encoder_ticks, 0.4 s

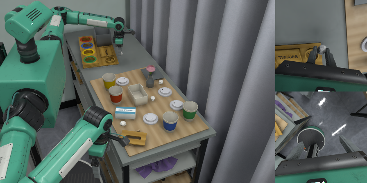R joints 120 85 -100 136 -73 102 -114, 355 -372 260, -1 0 -100, -23 -97 0, 110. L joints 87 97 -96 100 89 -81 0, 406 651 97, 0 0 -100, -6 -100 0, 25. Torso joints 623. Base. Camera 450 -997 1080, 4 78 -63, 100 -4 1
3408,3015,914,3593,1212,3209,747,110,3043,3157,954,3189,3056,1122,2045,25,623,0,0,2048

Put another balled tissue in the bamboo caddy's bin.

3389,3016,927,3595,1207,3207,747,110,3087,3215,947,3079,3065,1087,1922,20,626,0,0,2048
